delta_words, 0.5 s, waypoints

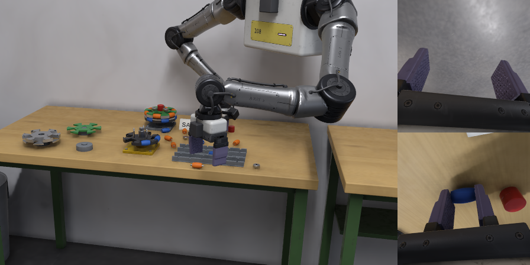R 117 618 1967, 0 100 0, 42 0 91, 33. L 33 435 1162, 0 100 0, 57 0 -82, 94. Base. Camera 645, 1 31 95, 100 -2 0

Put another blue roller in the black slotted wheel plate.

R left 141 up 59 near 57 cw 18 close 11 L right 0 B500500500
